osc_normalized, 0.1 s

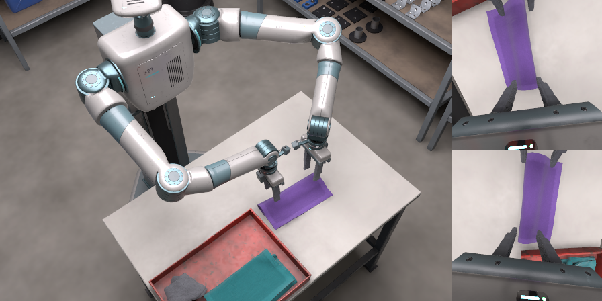R 585 124 89, 9 7 -99, 98 -16 7, 54. L 615 300 89, 7 -8 -99, -98 16 -8, 54. Base. Camera 1256 -505 1690, -48 31 -82, 61 79 -6

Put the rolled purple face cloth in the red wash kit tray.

[0.000, 0.000, 0.000, 0.000, 0.000, 0.000, 0.15, 0.000, 0.000, 0.000, 0.000, 0.000, 0.000, 0.16, 0.000, 0.000, 0.000]
